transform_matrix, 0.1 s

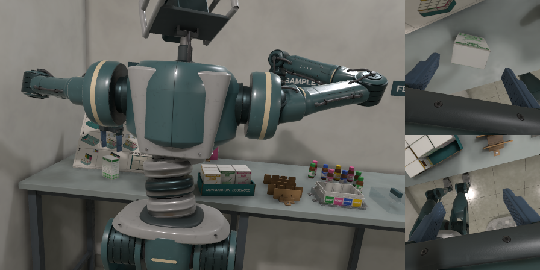R 320 -290 343, -1 0 -100, 0 -100 0, 90. L 438 366 143, 0 -2 -100, -52 -85 2, 97. Base. Camera -714 -114 482, 97 7 -21, 9 -99 7
right matrix: 1.000 -0.001 -0.007 0.320 -0.001 -1.000 0.003 -0.290 -0.007 -0.003 -1.000 0.343; gripper: 0.090
left matrix: 0.853 -0.522 -0.003 0.438 -0.522 -0.852 -0.023 0.366 0.009 0.021 -1.000 0.143; gripper: 0.097
base: 0.000 0.000 0.000

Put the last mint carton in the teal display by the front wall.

right matrix: 1.000 -0.001 -0.006 0.320 -0.001 -1.000 0.003 -0.290 -0.006 -0.003 -1.000 0.343
left matrix: 0.853 -0.522 -0.003 0.438 -0.522 -0.853 -0.010 0.370 0.003 0.010 -1.000 0.121; gripper: 0.087
